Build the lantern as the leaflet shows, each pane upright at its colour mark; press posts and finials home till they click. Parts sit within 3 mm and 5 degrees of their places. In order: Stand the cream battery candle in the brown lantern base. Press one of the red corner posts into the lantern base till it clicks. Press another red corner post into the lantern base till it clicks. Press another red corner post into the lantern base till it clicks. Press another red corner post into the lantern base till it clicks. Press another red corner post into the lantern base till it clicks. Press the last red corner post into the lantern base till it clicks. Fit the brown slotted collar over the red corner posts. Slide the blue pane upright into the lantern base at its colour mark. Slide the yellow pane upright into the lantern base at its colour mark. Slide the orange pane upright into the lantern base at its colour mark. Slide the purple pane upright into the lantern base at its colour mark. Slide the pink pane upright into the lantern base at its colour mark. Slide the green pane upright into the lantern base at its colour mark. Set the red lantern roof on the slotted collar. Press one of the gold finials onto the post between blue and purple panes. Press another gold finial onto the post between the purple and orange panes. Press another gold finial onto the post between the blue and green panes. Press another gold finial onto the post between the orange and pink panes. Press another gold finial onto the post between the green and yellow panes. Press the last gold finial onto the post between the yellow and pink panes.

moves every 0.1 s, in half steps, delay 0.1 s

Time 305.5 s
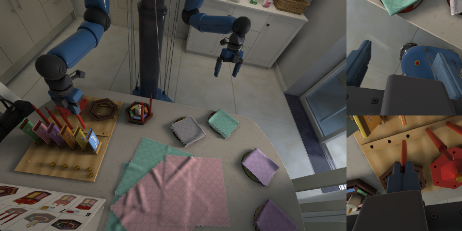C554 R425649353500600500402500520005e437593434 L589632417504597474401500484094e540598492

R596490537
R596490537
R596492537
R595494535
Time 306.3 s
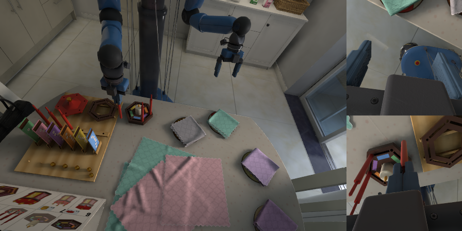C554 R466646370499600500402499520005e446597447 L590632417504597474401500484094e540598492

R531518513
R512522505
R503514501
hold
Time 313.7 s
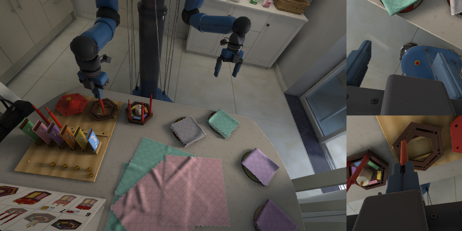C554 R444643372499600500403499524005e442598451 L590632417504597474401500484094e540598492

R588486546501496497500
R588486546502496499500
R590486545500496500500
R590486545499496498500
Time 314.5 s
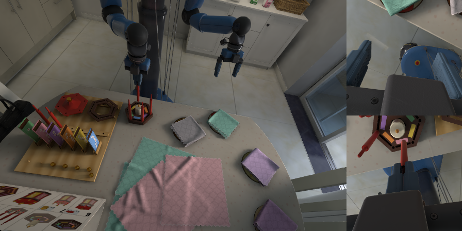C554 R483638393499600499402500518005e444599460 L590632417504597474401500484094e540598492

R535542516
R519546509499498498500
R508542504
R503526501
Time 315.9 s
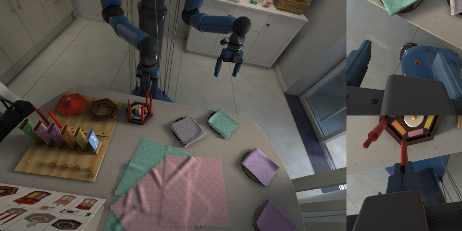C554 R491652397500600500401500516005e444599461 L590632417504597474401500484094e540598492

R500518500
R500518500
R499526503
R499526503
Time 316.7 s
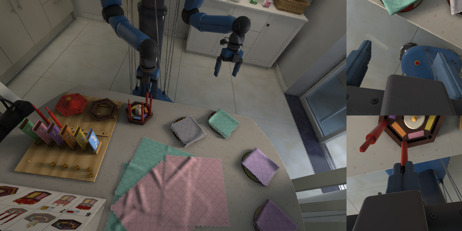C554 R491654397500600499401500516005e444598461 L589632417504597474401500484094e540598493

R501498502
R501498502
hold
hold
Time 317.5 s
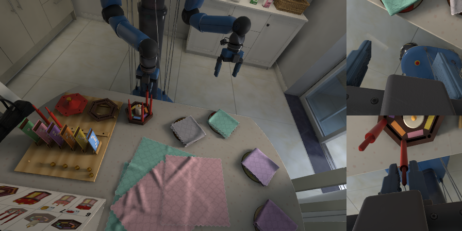C554 R491654397500600500401500516017e444599462 L590632417504597474401500484094e540598492

R500452500
R495458497500500500505
R476468489500502500500
R454476481501504502500
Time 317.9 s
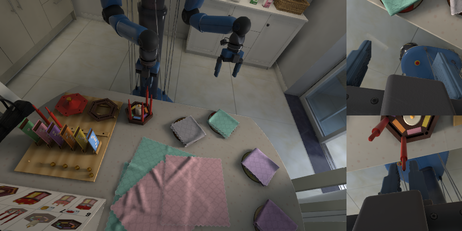C554 R491644397500600499401500517017e444599461 L590632417504597474401500484094e540598492

R430486470501506502500
R412492461500506500500
R405496459500506500500
R403496459500506500500
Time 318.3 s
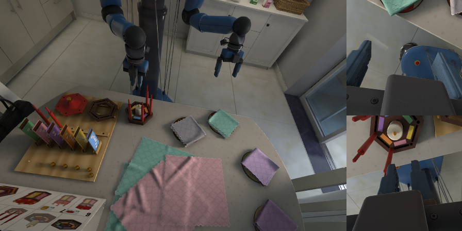C554 R474640389500600500402500521022e443599461 L590632417504597474401500484094e540598492

R405496459500506500500
R405496459501506502500
R403496459501506502500
R405496457499506503500
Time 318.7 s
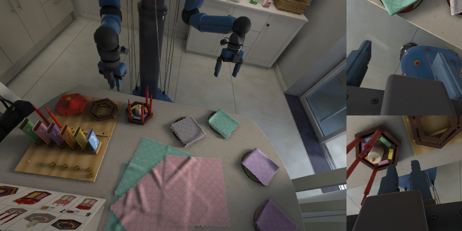C554 R452639380501600501403500525022e442598456 L590632417504597474401500484094e540598492

R405496457499506503500
R405496457501506502500
R403496457500508500500
R403496457498508501500
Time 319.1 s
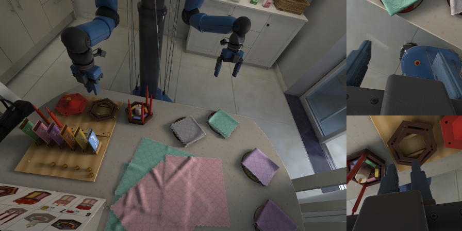C554 R434638371500600501404500529022e440597449 L590632417504597474401500484094e540598492

R405494459499506503500
R405494459501506502500
R405496457501506502500
R410500459498506501500
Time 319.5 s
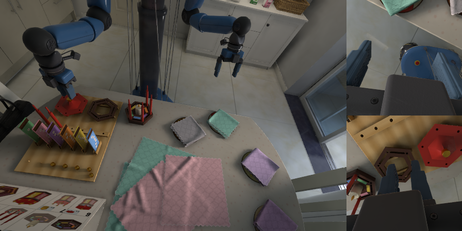C554 R413637362501600500406500534022e433594437 L590632417504597474401500484094e540598492

R425510467498506501500
R442520474
R464528484501502502500
R483530493
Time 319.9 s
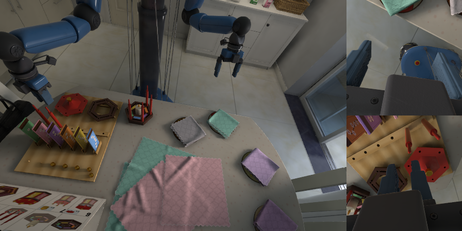C554 R396640354501600500408501538022e426589428 L589632417504597474401500484094e540598492

R495520497
hold
hold
hold
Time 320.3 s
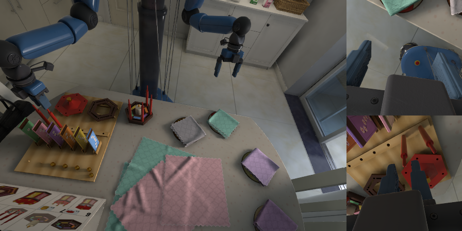C554 R393644353500600500408500538022e424588427 L590632417504597474401500484094e540598492

R500522500
R500544500
R500552500
R500544500
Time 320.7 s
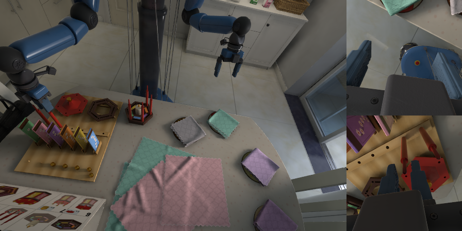C554 R393652353500600501408500538022e424588426 L590632417504597474401500484094e540598492

R500526500
hold
hold
R500498500498500501478
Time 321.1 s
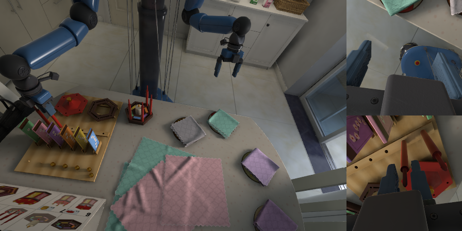C554 R393655353500600500408500538022e424588426 L590632417504597474401500484094e540598492

hold
hold
hold
hold
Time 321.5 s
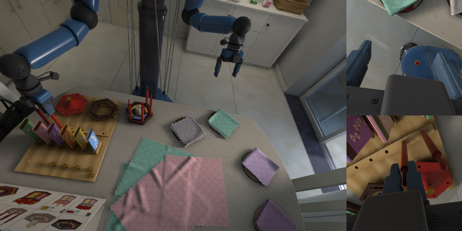C554 R393655353500600500408500538005e424588426 L590632417504597474401500484094e540598492

hold
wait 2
R501486502
R505474503
R522472510
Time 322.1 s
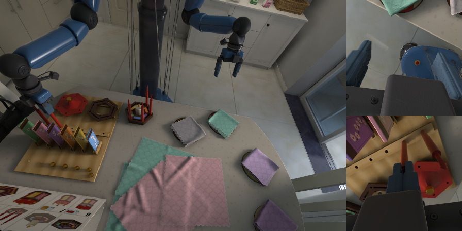C554 R393653353500600499408500538005e425589427 L590632417504597474401500484094e540598492

R541478518502502499500
R566484529500504500500
R585488538
R593492542500502500500
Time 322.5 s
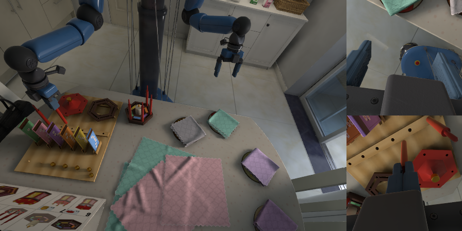C554 R402649357500600500408500540005e429592433 L589632417504597474401500484094e540598492

R593494542502502499500
R592494540501504497500
R592494540
R592496540500502500500
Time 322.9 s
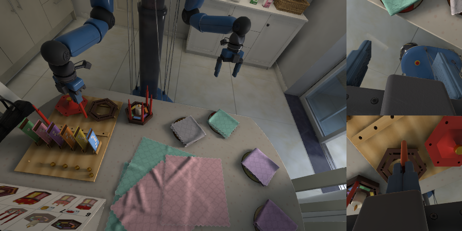C554 R425647367500600500409500542005e439597448 L590632417504597474401500484094e540598493

R592494540500504500500
R593494542
R593494542501502497500
R592494540501504497500
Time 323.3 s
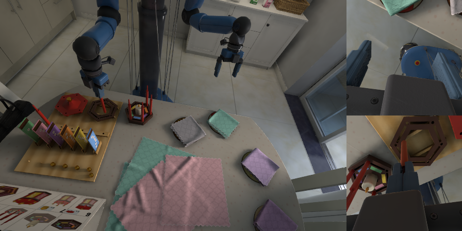C554 R443646376499600499410499544005e441598455 L590632417504597474401500484094e540598492

R587498537
R573504531500502500500
R556510524
R533518513
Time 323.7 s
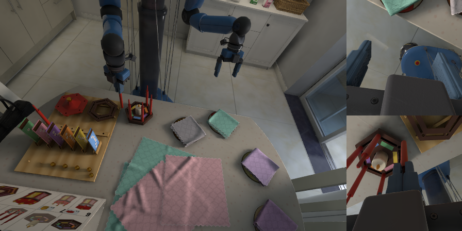C554 R464646385499600500411499546005e442599462 L590632417504597474401500484094e540598492

R512524505
R501516502
R500504500
hold
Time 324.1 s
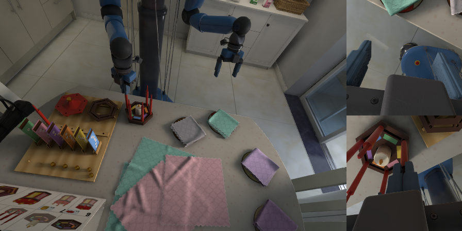C554 R466650386499600500411500546005e442599462 L590632417504597474401500484094e540598492

hold
R500504500
R502510499
R502512499
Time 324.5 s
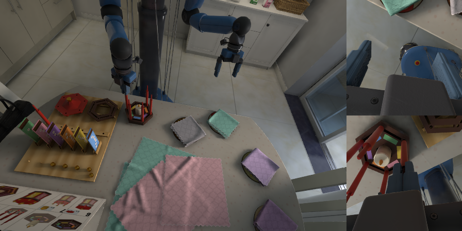C554 R467651386499600500411499546005e442599462 L590632417504597474401500484094e540598492

R500514500
R500516500
R500518500
R500518500
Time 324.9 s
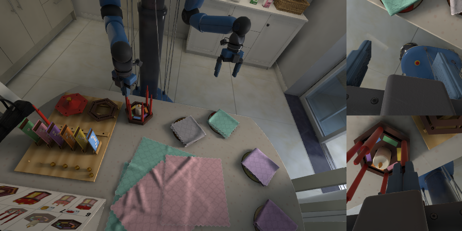C554 R467653386499600500411499546005e442599462 L590632417504597474401500484094e540598492

R498526501499500498500
R499526503
hold
hold
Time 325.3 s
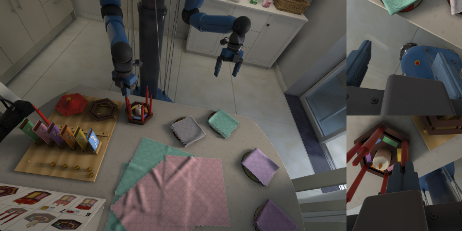C554 R467654386499600499411500546005e442599462 L590632418504597474401500484094e540598493

R500510500
R501500502502500499512
R501496502
hold
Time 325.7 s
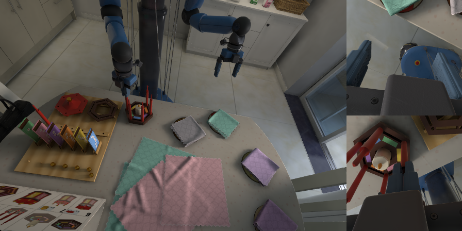C554 R467654386499600500411499546012e442599462 L590633417504597475401500484094e540598492

hold
R500494500
R500476500
R500456500
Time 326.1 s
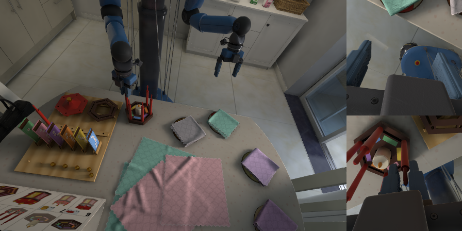C554 R467651386500600500411500546017e442599462 L590632417504597474401500484094e540598492

R499452498
R494458495500500500505
R474470491
R448480483
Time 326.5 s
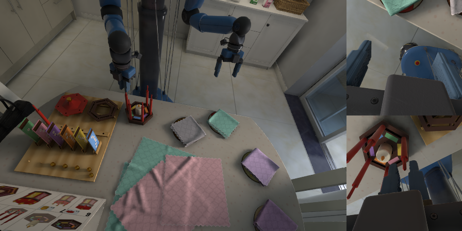C554 R464642385500600500411500546022e442599461 L590632417504597474401500484094e540598492

R425488474
R408496466
R401500464
R401500464
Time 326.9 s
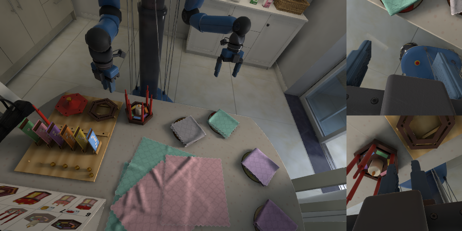C554 R448641379500600500411500546022e442598458 L590632417504597474401500484094e540598492

R401500464500502500500
R401502464
R401502464
R398500463
